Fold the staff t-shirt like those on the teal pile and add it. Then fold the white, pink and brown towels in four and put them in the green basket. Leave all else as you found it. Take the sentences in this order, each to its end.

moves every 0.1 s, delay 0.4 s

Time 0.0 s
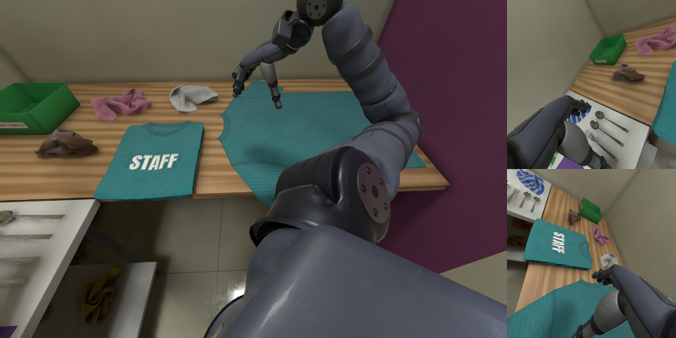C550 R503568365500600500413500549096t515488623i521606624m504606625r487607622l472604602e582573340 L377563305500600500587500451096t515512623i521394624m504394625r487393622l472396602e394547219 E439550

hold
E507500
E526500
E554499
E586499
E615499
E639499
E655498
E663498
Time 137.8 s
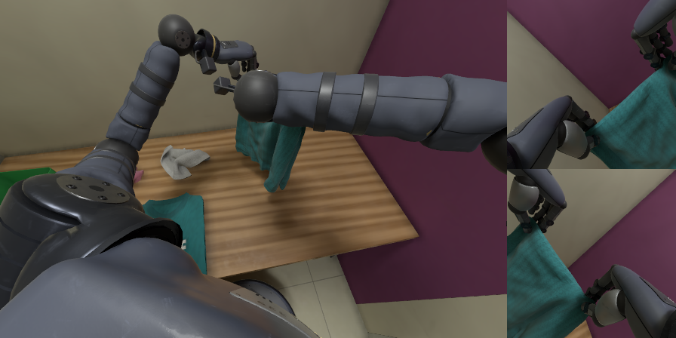C555 R528583349530593523550464579002t517534624i521552626m505551628r487547622l473549609e575537286 L500583387530593522416537460003t513467624i522450626m503449628r487451622l472451609e419596327 E531554

hold
hold
R500500500
hold
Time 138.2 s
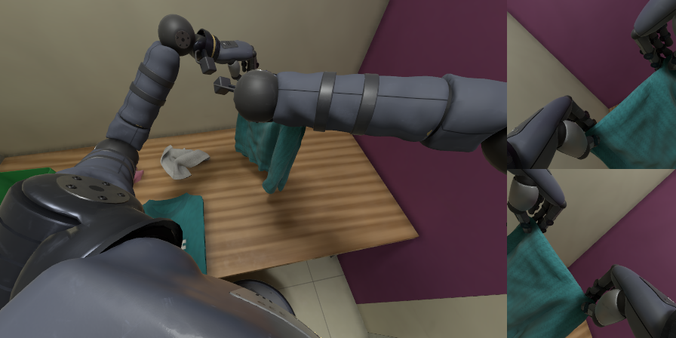C555 R528583349530593523550464579002t517534624i521552626m505551628r487547622l473549609e575537286 L500583387530593522416537460003t513467624i522450626m503449628r487451622l472451609e419596327 E531554

R502500501500499500500 L501500500500499500500
R505500503500497500500 L502500499500497500500
R509501505500495500500 L503500499500495500500
R511501506500494500500 L505500499500494500500
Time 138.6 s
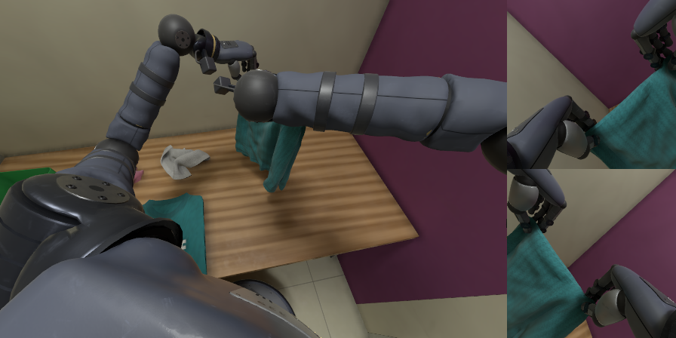C555 R528583349530593523550464579002t517534624i521552626m505551628r487547622l473549609e574537286 L500583387530593522416537460003t513467624i522450626m503449628r487451622l472451609e419596327 E531554

R513501507500493500500 L505501499500493500500
R514500508500492500500e522509493 L505500498500492500500
R516500509500491500500e524512492 L505500498500491500500
R516500510500491500500 L506500499500491500500
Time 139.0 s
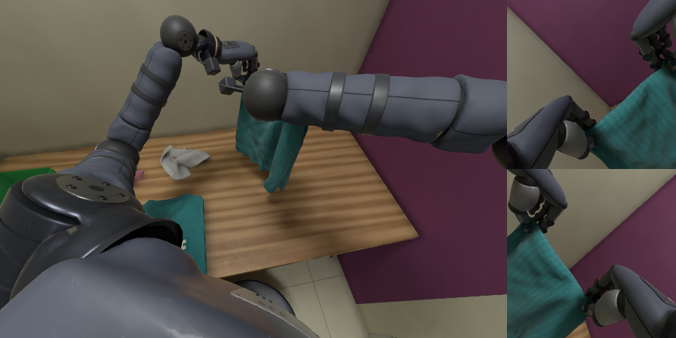C555 R531583351529593524545464582002t517534624i521553626m505551628r487547622l473549609e579537285 L501583387529593524419537455003t513467624i522450626m503449628r487451622l472451609e419597327 E531554

R516501510500491500500 L507501499500491500500
R516501510500491501500 L506500499500491500500
R515500509500491501500 L505500498500491500500
R514500508500492500500 L505500499500492500500
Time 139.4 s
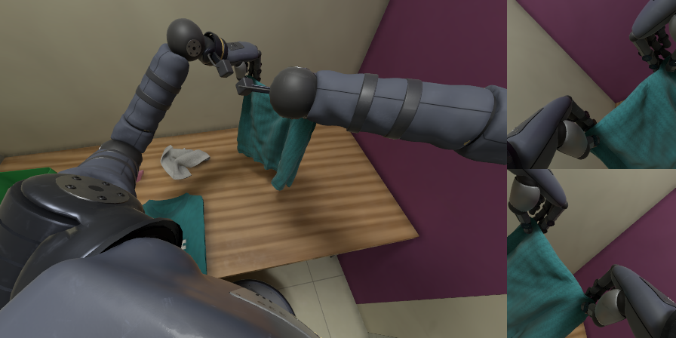C555 R537583355526593527534465587002t518534624i521553626m505551627r487547622l473549609e588541282 L503583387525593527425537445003t513467624i522450626m503449628r487451622l472451609e421597327 E531554

R512500507500493500500 L504500499500493500500
R509500506500495500500 L503500499500494500500
R506500504500496500500 L502500499
L501500499501499500500
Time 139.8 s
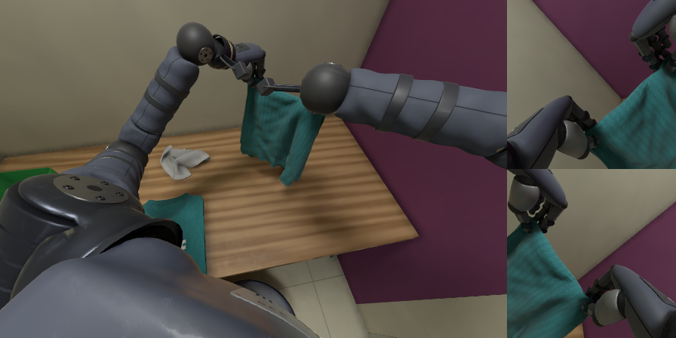C555 R543583360522593530523465591002t518534624i521553626m505550627r487547622l473549609e595542277 L505583387522593530433537436003t512467624i522450626m503449628r487451623l472451609e424598329 E531554

hold
hold
R500500499
hold
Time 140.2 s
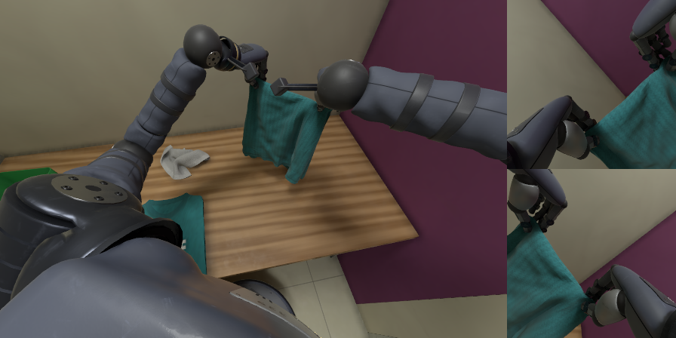C555 R546583362520593531517465592002t518535624i521553626m505550627r487547622l473549609e598542276 L506583387520593532437537432003t512467624i522450626m503449628r487451623l472451609e426599329 E531554

hold
hold
hold
B500500502
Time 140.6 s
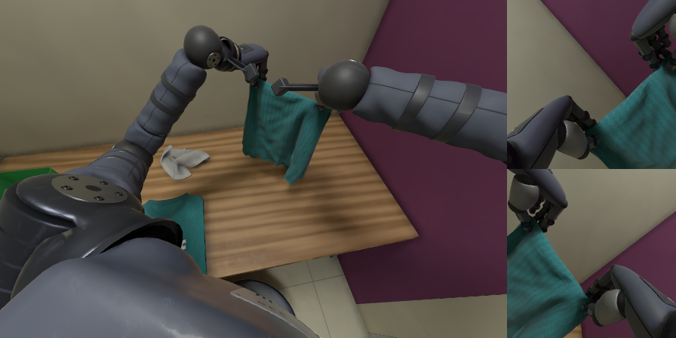C555 R546583362520593531517465592002t518535624i521553626m505550627r487547622l473549609e598542276 L506583386520593532437537432003t512467624i522450626m503449628r487451623l472451609e426599329 E531554

B500500504
B500500506
B500500507
B500500508
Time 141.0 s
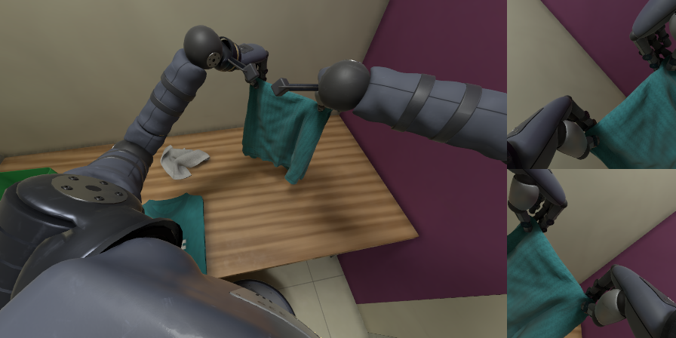C555 R546583362520593531517465592002t518535624i521553626m505550627r487547622l473549609e598542276 L506583386520593532437537432003t512467624i522450626m503449628r487451623l472451609e426599329 E531554

B500500509
B500500510
B500500511
B500500512
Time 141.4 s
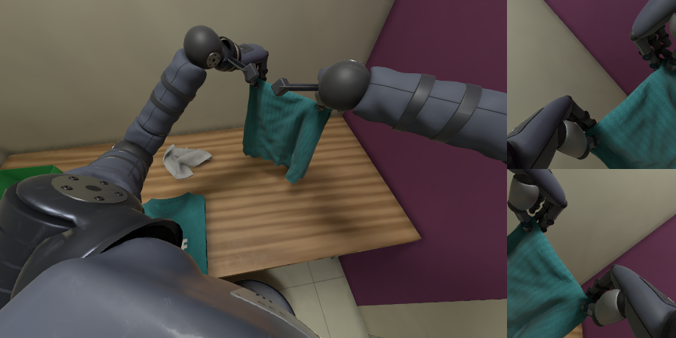C555 R546583362520593531517465592002t518535624i521553626m505550627r487547622l473549609e598542276 L506583386520593532437537432003t512467624i522450626m503449628r487451623l472451609e426599329 E531554

B500500513
B500500515
B500500516
B500500517
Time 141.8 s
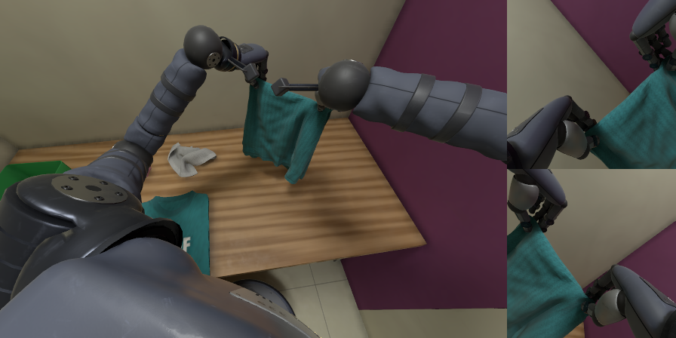C555 R546583362520593531517465592002t519535624i521553626m505550627r487547622l473549609e598542276 L506583386520593532437537432003t512467624i522450626m503449628r487451623l472451609e426599329 E531554

B500500517
B500500518
B500500519
Lt508459480 B500500520
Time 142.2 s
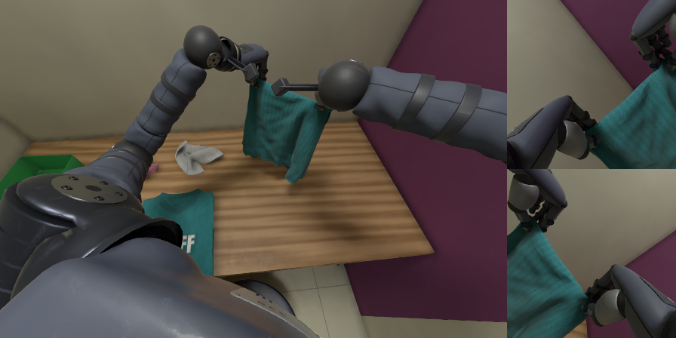C555 R546583362520593531517465592002t519535624i521553626m505550627r487547622l473549609e598542276 L506583386520593532437537432003t512467624i522450626m503449628r487451623l472451609e426599329 E531554

L499500500 B500500521
B500500522
B500500522
B500500522
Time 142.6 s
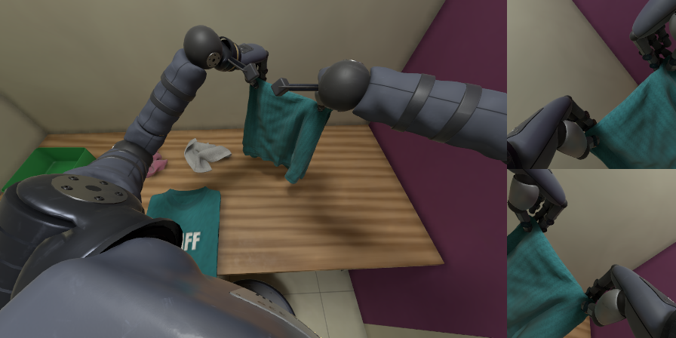C555 R546583362520593531517465592002t519535624i521553626m505550627r487547622l473549609e599542275 L506583386520593532437537432003t512467624i522450626m503449628r487451623l472451609e427599329 E531554

B500500523
B500500524
Rm501485491 B500500524
R499500500 B500500524
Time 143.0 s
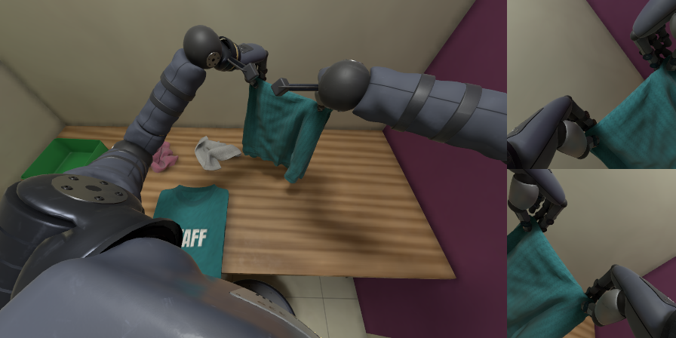C555 R546583362520593531517465592002t519535624i521553626m505550627r487547622l473549609e598542276 L506583387520593532437537432003t511467624i522450626m503449628r487450623l472451609e426599329 E531554

B500500525
B500500525
B500500525
B500500525
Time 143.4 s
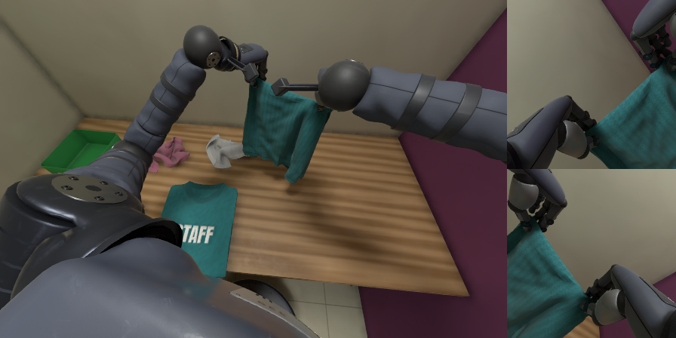C555 R546583362520593531517465592002t519535624i521553626m503550627r487547622l473549609e599542275 L506583387520593532437537432003t511467624i522450626m503449628r487450623l472451609e427599329 E531554

B500500526
B500500526
Li496524488 B500500525
B500500525
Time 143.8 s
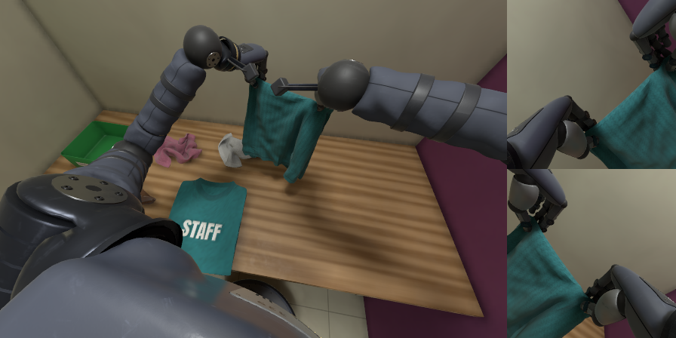C555 R546583362520593531517465592001t519535624i521553626m503550627r487547622l473549609e599542275 L506583387520593532437537432003t511467624i522450626m503449628r487450623l472451609e427599329 E531554

B500500525
Rt501538480 Li496523488 B500500525
B500500524
Lt510458479 B500500523
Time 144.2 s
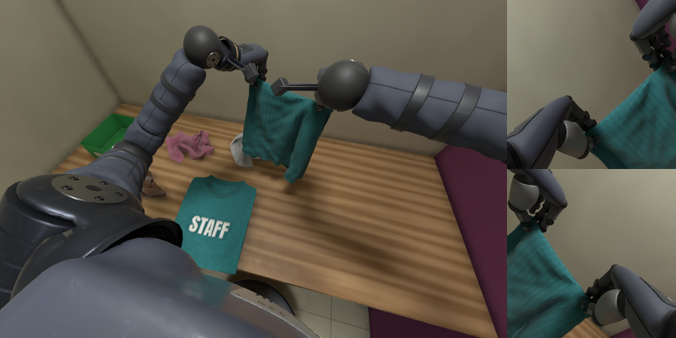C555 R546583362520593531517465592001t520535624i521553627m503550627r487547622l473549609e598542276 L506583387520593532437537432003t511468624i522451625m503449628r487450623l472451609e426599329 E531554

B500500523
B500500523
B500500522
B500500521
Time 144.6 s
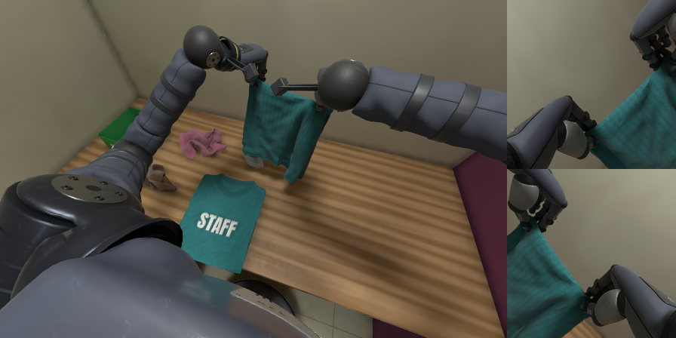C555 R546583362520593531517465592001t520535624i521553627m503550627r487547622l473549609e598542276 L506583387520593532437537432003t510468624i522451625m503449628r487450623l472451609e426599329 E531554

B500500521
Lt510458479 B500500520
B500500519
R501501499 B500500518
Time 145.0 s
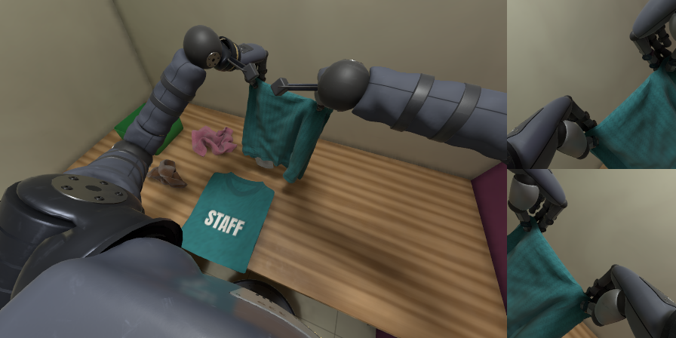C555 R546583362520593531517465592001t520535624i521553627m503549627r487547622l473549609e598542276 L506583387520593532437537432003t510468624i522452625m503449628r487450623l472451609e426599329 E531554

B500500517
B500500516
B500500516
B500500515
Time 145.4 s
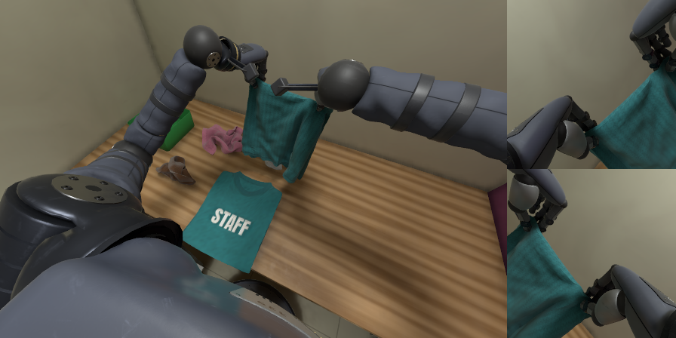C555 R546583362520593531517465592001t520535624i521553627m503549627r487547622l473549609e598542276 L506583387520593532437537432002t510468624i522452625m503449628r487450623l472451609e426599329 E531554

B500500513
B500500512
B500500511
B500500510
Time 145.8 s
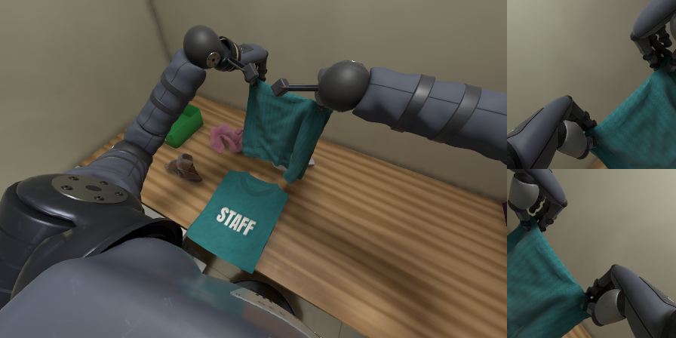C555 R546583362520593531517465592001t520535624i521554627m503549627r487547622l473549609e598543276 L506583387520593532437537432002t510468624i522452625m503449628r487450623l472451609e426599329 E531554

B500500508
B500500507
B500500506
B500500505
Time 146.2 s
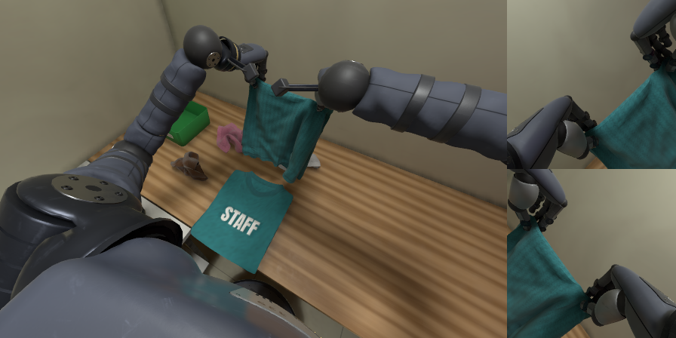C555 R546583362520593531517465592001t520535624i521554627m503549627r487547622l473549609e598543276 L506583387520593532437537432002t510468624i522452625m503449628r487450623l472451609e426599329 E531554

B500500504
hold
hold
hold
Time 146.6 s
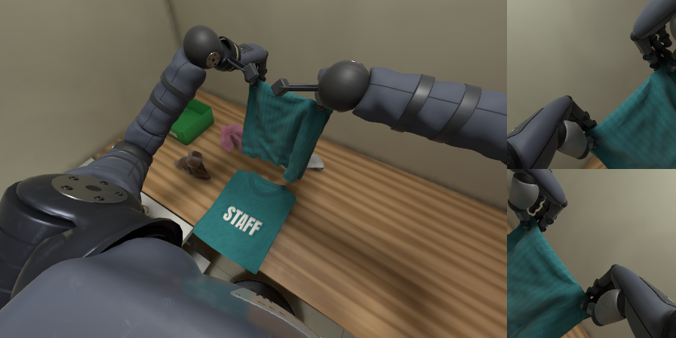C555 R546583362520593531517465592001t521535624i521554627m503549627r487547622l473549609e598543276 L506583387520593532437537432002t510468624i522452625m503449628r487450623l472451609e426599329 E531554

hold
E494500
E477500
E458500
E452500
E465500
